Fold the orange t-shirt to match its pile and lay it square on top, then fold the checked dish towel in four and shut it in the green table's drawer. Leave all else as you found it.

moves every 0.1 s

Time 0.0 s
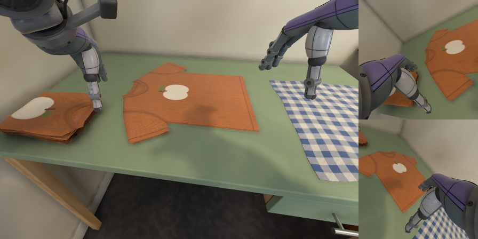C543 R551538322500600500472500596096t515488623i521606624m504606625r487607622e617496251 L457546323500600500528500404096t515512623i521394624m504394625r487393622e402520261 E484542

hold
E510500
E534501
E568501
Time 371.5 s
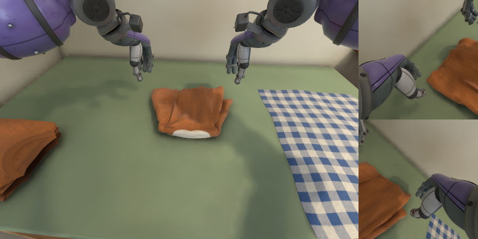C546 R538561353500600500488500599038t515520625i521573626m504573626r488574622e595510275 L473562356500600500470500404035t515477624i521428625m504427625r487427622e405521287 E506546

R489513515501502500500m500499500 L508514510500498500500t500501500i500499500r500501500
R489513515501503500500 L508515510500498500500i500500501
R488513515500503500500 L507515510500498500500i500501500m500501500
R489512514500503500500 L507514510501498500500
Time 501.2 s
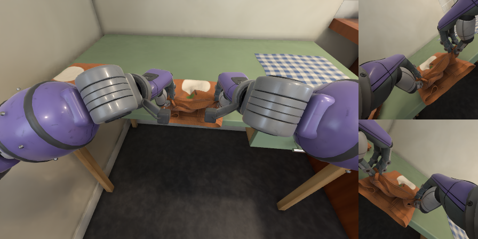C546 R527572333499592540497460592001t516543622i521559626m504559625r488553622e601548270 L491572335513592537470540413000t517457622i522441625m504442625r487447622e408564280 E506546

R500511496504500500500 L500511496504500499500
R500506498502500500500 L500506498502500499500
hold
hold
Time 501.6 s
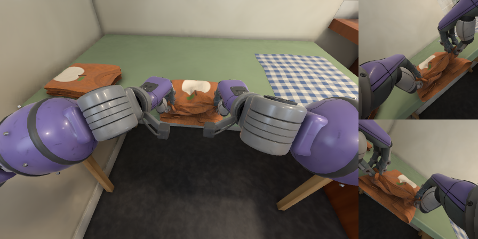C546 R527575332499590543497457590001t516543622i521559626m504559625r488553622e601550268 L491575334515590541470544415000t517457622i522441625m504442625r487447622e407566277 E506546

hold
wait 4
R500501498503500500500 L499501499502500500500
R501503496505500500500 L499502498505500499500
R501504494508500500500 L498503496508500498500
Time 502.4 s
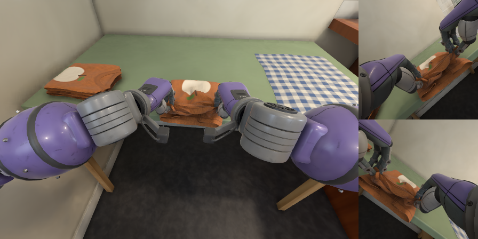C546 R527576332499588548497452588001t516543622i521559626m504559625r488553622e602551267 L491575334515588545471548417000t517457622i522441625m504442625r487447622e406567276 E506546

R501504494510500501500 L497504494509500497500
R501506493512500501500 L497505493511500496500
R502506493513500500500 L498506493512500495500
R502506493513500500500e503511490 L498506494512500496500
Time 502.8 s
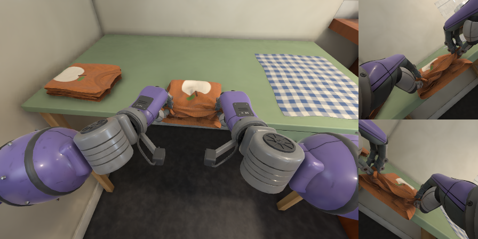C546 R528577330498580560497440580001t516544622i521559626m504559625r488553622e604557263 L490577332520580557474560424000t517457622i522441625m504442625r487447622e403572268 E506546

R501506494511500500500 L498505495511500496500
R500505496509500500500 L498505496509500497500
R500503498506500500500 L498504497506500498500e496503491
R500502499504500500500
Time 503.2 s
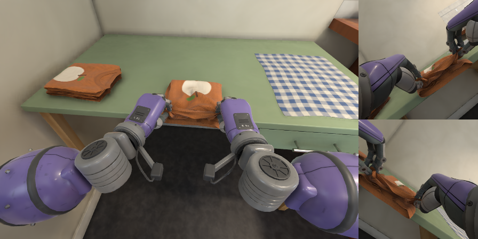C546 R528578328498571571497429571001t516544622i521559626m504560625r488553622e604560260 L490578331523571567476571433000t517457622i522441626m504442625r487447622e401575262 E506546

hold
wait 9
Rt501513495i500487495 Li498514495
R501500500499500500500t501509497i500489496m500494498 L500501500t500490496i498511496m500505498r500499500
R501501499t500508497i499490496m500495498 L500501499t499501500i499504498m500501499r500495500
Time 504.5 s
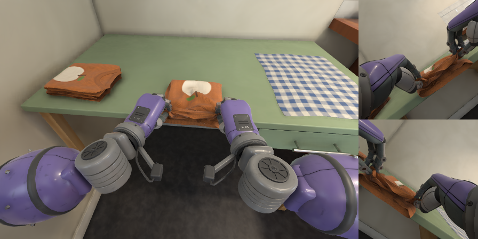C546 R528579328498571571497429571001t516544622i522559626m504559625r488553622e604560260 L490578331523571567476571433000t516457622i521441626m504442625r487447622e400575262 E506546

R500501498498500500500t500504498i499493497m500496498r500502500 L500501498498500500500t499508502i500500499m500498500r500493500
R500501498497500500500t499496501i499498499m500499499r500505500 L500501498t499510502i500499500m500497500r500494500
R500500498497500500500t499489502i500502500m500503500r500508500 L500500498497499501500t499511502i500496501m500495501r500495500
R500501497497500500500t499490502m500503500 L500501497497499501500t500506501
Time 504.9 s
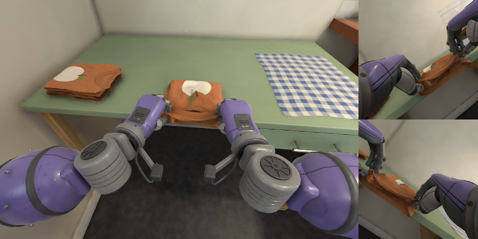C546 R528579327498573568497432573006t516538623i521559625m504560625r488558622e604560260 L490579330522573565476569431013t515467624i521440625m504439625r487439622e401575263 E506546

R500501495495500500500t499488501i500507500m500506500r500507500 L500501495496500501500t500505500i500495500m500496500r500495500
R500501494494500500500t500496501i500503500m500502500r500503500 L499501493495500502500t500501500i500498500m500498500r500498500
R500500493493500500500t500495500i500505500m500505500r500506500 L498500493494500502500t500503500i500496500m500496500r500495500
R500500493492500500500t500498500i500502500m500502500r500503500 L499500493492500502500t500502500i500498500m500498500r500498500
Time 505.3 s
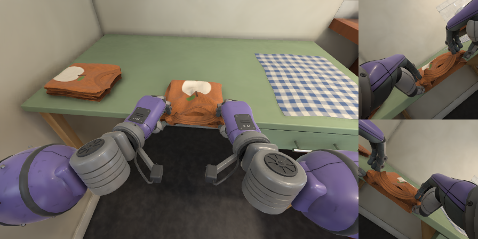C546 R528580325498578562497438578021t515529625i521565625m504565625r487565622e605559260 L489579327521578560475563427021t515471625i521435626m504435625r487435622e401574264 E506546

R500496494491500500500t500497500i500503500m500503500r500504500 L498496495491500503500t500503500i500497500m500497500r500497500
R501491496489500500500m500502500 L498492496489500504500i500499500
R501486498487500500500i500502500e500480511 L498486498488500505500t500502500i500498500m500498500r500498500
R502482499486500500500 L497483499487500505500
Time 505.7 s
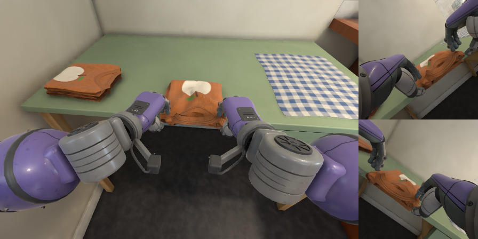C546 R528577322498587550497450587027t515526625i521568625m504568625r487569622e605554263 L488577325516586547472550418027t515474625i521433626m504432625r487432622e402570269 E506546

R503482500487500499500 L496483501488500504500e505479520
R504483502488500499500 L496484502488501504500
R504485504489499499500 L495485504489501504500
R504487506489499500500i500499500m500499500r500499500 L494486504490501504500t500499500i500501500m500501500r500501500
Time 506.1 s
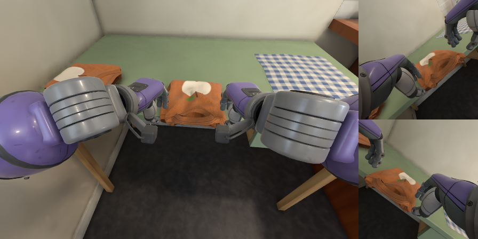C546 R530571322499594534497466594027t515526625i521568625m504568625r487569622e605546266 L487571325511594532469534411028t515475625i521432626m504432625r487431622e404562277 E506546

R505486508489498500500 L492486506490501504500
R506486509490498500500t500501500i499500500m501500500r500499500 L492486507490501503500t500498500r500501500
R506487510491498500500i500499500m500499500 L492487508492501503500t500499500i500501500m500501500
R505489510493498500500i501500500m500501500r500499500 L493489508493501503500t500499500r500501500
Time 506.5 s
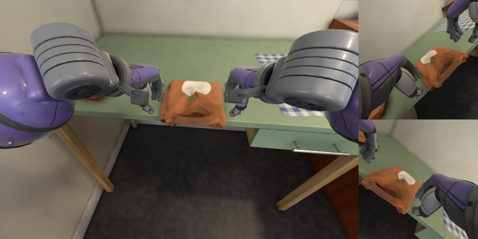C546 R532565326498598520494480598026t515526625i521568625m504567625r487568622e605541268 L483565327507598519466520408025t515473625i521433626m504433625r487432622e405556281 E506546

R505491509494498499500t501505499i500497500m500499500 L494491507495501502500i500501500
R504493507496499499500t500501500i500499500m500499500 L495493505496501501500
R502497504498499500500 L497497503
hold
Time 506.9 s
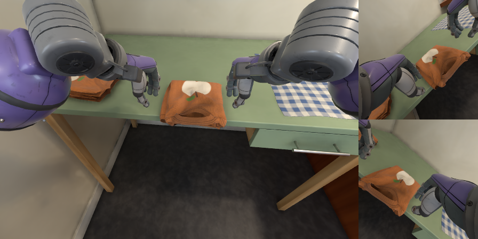C546 R534562328499599513492486599023t515528624i521566625m504566625r488567622e604538269 L481563329505599513465514407024t515473625i521434626m504433625r487433622e405553283 E506546

Rt500499500
hold
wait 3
R500501501
hold
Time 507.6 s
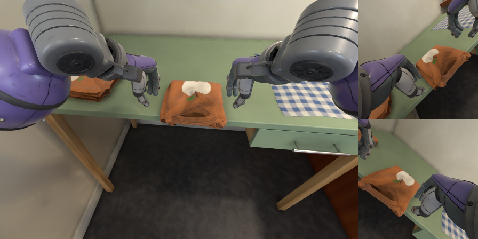C546 R534563328498599514492486599024t515527624i521566625m504566625r488567622e604538269 L481563329505599513465514407024t515473625i521434626m504433625r487433622e405553283 E506546

hold
hold
R502500500 L504500501t500499500i500501500m500501500r500501500
R505500499 L508500502t500498500i500502500m500502500r500502500
R508500499 L512500504t500495499i500503500m500501500
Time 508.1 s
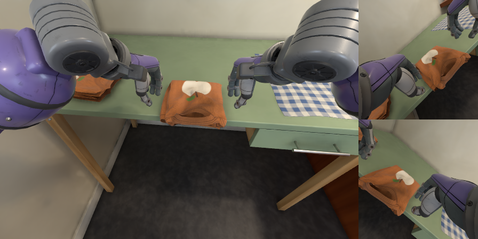C546 R535563328498599514492486599024t515527624i521566625m504566625r488567622e605539268 L483563330505599513465514407022t515471625i521435626m504435625r487434622e406554284 E506546

R509500499 L515501505499500501500t500498500m500502500r500502500
R509500499 L518502505498501501500t500496499i500503499r500502500
R510500499 L519503506498501501500t501491498i500505498m500503499r500503500
R509500498 L519503505498500501500t500500499i500501500m500501500
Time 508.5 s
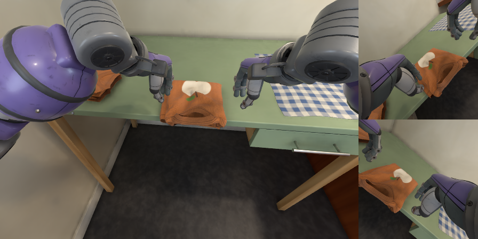C546 R539563328498599514492486599024t515527624i521566625m504566625r488567622e607539265 L490563332504599511464512407011t516464623i521440624m504437625r487437622e413554288 E506546

R509500498 L519504505498500501500t500496499i500502500m500501500r500502500
R507500499500500499500 L518504505497500501500t499503501i500499501m500501500
R506500500 L517505505497500501500t500501501r500502500
R505500500 L517505504497500501500t501494499i500504499m500503499
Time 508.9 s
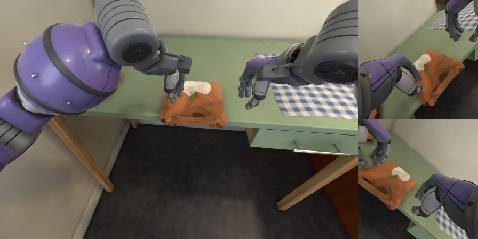C546 R542563328499599514492486599024t515527624i521566625m504566625r488567622e609538263 L498565334503600507464507407013t515466624i521439625m504438625r487439622e421554292 E506546

R504500500 L516506503497500502500t500499501i500502500m500503500
L515507502496500502500t500497499i500502499m500501500r500501500
L515509502495500502500t499502501i500499501m500500501
L514512502494500502500t500499500i500500501
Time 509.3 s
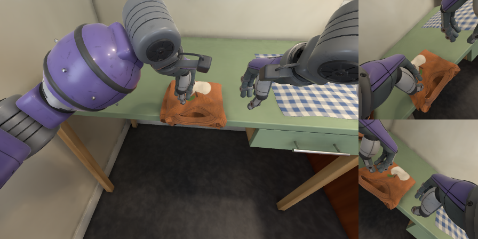C546 R542563328499599514492486599024t515527624i521566625m504566625r488567622e610538262 L504569335500600500464500407008t515463624i521441625m504440625r487441622e428554295 E506546

L514515502493500503500t501493498i500504499m500502499e515499505
L510517501495500502500t500499500i500502500m500501500
L507518499497500501500t499503501i500499500m500501500
L503516496
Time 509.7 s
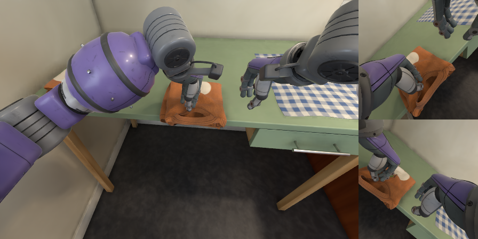C546 R542563328499599514492486599024t515527624i521566625m504566625r488567622e610538262 L507575334497600493464493407006t515463624i521442625m504441625r487441622e433555296 E506546

L501513492
L499508487
L499505482t500501500
L498505480
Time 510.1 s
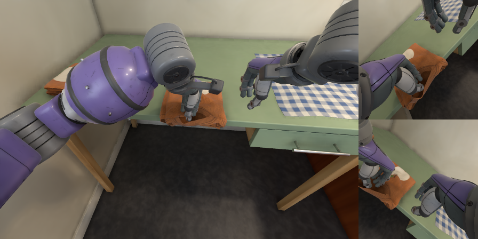C546 R542563328499599514492486599024t515527624i521566625m504566625r488567622e610538262 L507579329497600494464493407008t515464624i521441625m504441625r487441622e432558295 E506546

L498506481
L498508483
L498509483
L498508484
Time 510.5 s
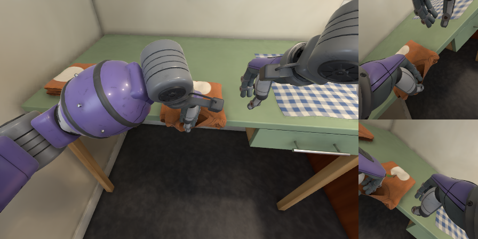C546 R542563328499599514492486599024t515527624i521566625m504566625r488567622e610538262 L506582321497600494464493407009t515465624i521441625m504441625r487441622e430561293 E506546

L498506486500500500500t500502500i500498500m500498500r500498500
L496496490502500499500
L494487493504500498500t500503500i500497500m500497500r500497500
L491483496506500498500t500504500i500497500m500497500r500497500e489492500
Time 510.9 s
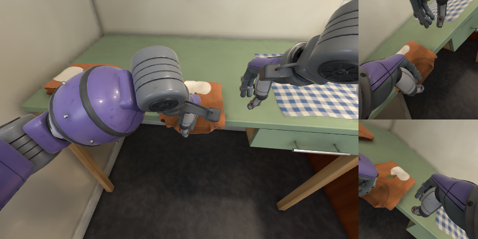C546 R542563328499599514492486599024t515527624i521566625m504566625r488567622e610538262 L505580318499600498464498407014t515467624i521439625m504439625r487438622e428562291 E506546

R499500499t500499500i500501500m500501500r500501500e502497499 L490484498506500498500i500497500
R498501499501501500500 L489486500506500498500t500504500i500496500m500496500r500496500
R496502498t500498500i500502500m500502500r500502500 L489487502506500498500
R493504498502501500500t500498500i500502500m500502500r500502500 L487489503506499498500t501504500i500495500m500495500r500495500
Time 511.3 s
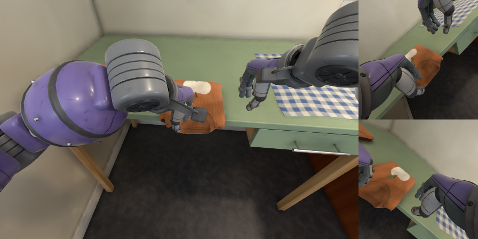C546 R541563327499599515493485599027t515526624i521568625m504568625r487568622e610538263 L500574318502600507464507407022t514472624i521434625m504434625r487434622e422560290 E506546

R492505497503501501500t500497500i500502500m500502500r500502500 L486490505506499497500i500497500m500497500r500498500
R490506496503501500500t500497500i500503500m500503500r500503500 L485491507506499497500t500505500i500495500m500495500r500495500
R489506496504501500500 L484492508507499498500t500503500i500498500m500498500r500498500
R488506496504501500500t500497500i500503500m500503500r500503500 L484493509507499498500t500505500i500496500m500496500r500495500
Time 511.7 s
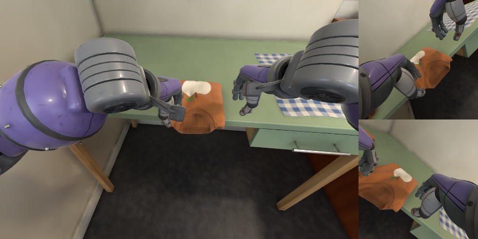C546 R537565326499598520494480598033t515523624i521571625m504571625r487572622e608540264 L494570321505598516466517408032t515476624i521430625m504430625r487429622e415559287 E506546

R488507496504501500500 L484495509506499498500t500503500r500497500
R490505496503501500500t500497500i500503500m500503500r500503500 L488497508505499498500t500504500i500496500m500496500r500496500
R493504497 L491498506504499498500m500498500r500498500
R496502499501500501500 L495499504
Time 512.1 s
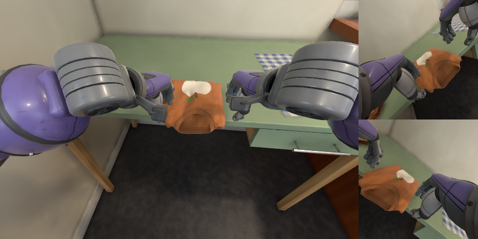C546 R533567324499597523495477597039t514520624i521574625m504574625r487575622e606542266 L489569324508597523468524409040t515480624i521426625m504426625r487425622e409559283 E506546

hold
hold
hold
R500500499t501498500i500501500m500501500r500501500 Lt500501500i500499500m500499500r500499500
R499500498t501497500i500502500m500502500r500502500 Lt500503500i500497500m500497500r500497500
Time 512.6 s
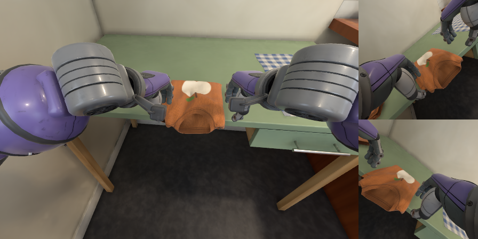C546 R533567324499597524495476597040t515519624i521575625m504575625r487575622e606543266 L489569325508597523468524408041t515481624i521425625m504426625r487425622e408559283 E506546

R498501497501500500500t500497500i500503500m500503500r500503500 L501501500
R497501497 L501502500501500500500t500503500m500497500r500498500
R497502497502499500500t500496500i500504500m500504500r500504500 L500502500502500499500t500504500i500497500m500497500r500497500
R497503497503499500500t500498500i500502500m500502500r500502500 L500502500503501499500t500503500
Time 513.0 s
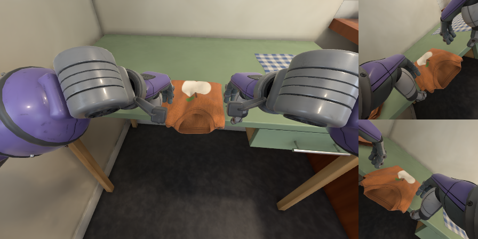C546 R532568323498597525495474597047t515516624i521578625m504578625r487579622e606543266 L489569325508597524468526409048t515485624i521422625m504422625r487422622e408559282 E506546

R497504498504500500500t500495500i500504500m500504500r500504500 L500503500504501499500t500504500i500496500m500496500r500495500
R497505498504500500500t500498500i500502500m500502500r500502500 L500505500504500499500t500502500i500498500m500498500r500498500
R497506499505499500500t500495500i500505500m500505500r500505500 L501505500504500498500t500505500i500495500m500495500r500495500
R497507499506499500500t500498500i500502500m500502500r500502500 L501505500505500498500t500502500i500498500m500498500r500498500
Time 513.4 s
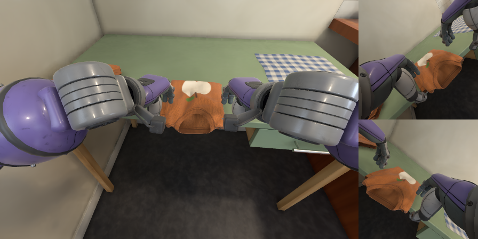C546 R531570323498595531494469595055t515512624i521582625m504582625r487583622e606546265 L490571325510595530468531411056t514489624i521418625m504418625r487417622e407561280 E506546

R497507499506500500500t500494500i500505500m500505500r500505500 L500506500506500498500t501505500i500495500m500495500r500495500
R497507499506500500500t500498500i500502500m500502500r500502500 L500507501506500498500t501502500i500498500m500498500r500498500
R497508500507500500500t500494500i500506500m500506500r500506500e501506497 L501508501506500497500t500506500i500495500m500495500r500495500
R497510500508500501500t500498500i500502500m500502500r500502500 L501509501507500497500t500502500i500498500m500498500r500498500
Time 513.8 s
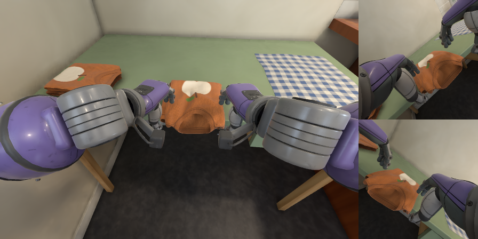C546 R530572323498592539494461592063t515508624i521586625m504586625r487586622e606549264 L490573326513592536469539413063t515492624i521414625m504414625r487413622e405564277 E506546

R498512501510500501500t500494500i500506500m500506500r500506500 L500511502510500496500t500506500i500494500m500494500r500494500e491509485
R498515501512500501500t500497500i500502500m500502500r500502500 L500514503512500496500t500502500i500498500m500498500r500498500
R498517503514500500500t500494500i500505500m500505500r500505500 L501516503513500495500t500506500i500495500m500494500r500495500
R498517504515500501500t500497500i500503500m500503500r500503500 L501517504513500495500t500502500i500498500m500498500r501498500
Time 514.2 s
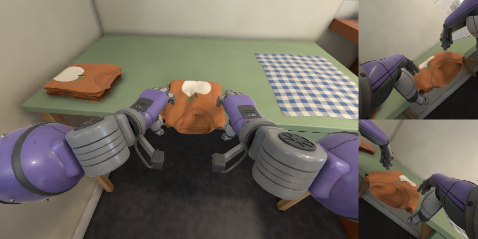C546 R529578324497584554494445584075t515502625i521592626m504592625r487592622e606556260 L490578327518584551472555421074t515498624i521409625m504408625r487408622e402569270 E506546

R499516505515500501500t500496500i500504500m500504500r500504500 L501516505514500495500t500504500i500496500m500496500r501496500
R499513506514500501500i500503500m500503500r500503500 L502513506514500495500r500498500
R499510508513500501500 L503510507512500495500t500503500i500497500m500497500r500497500
R499508509511500501500e496509497 L503508508510500496500
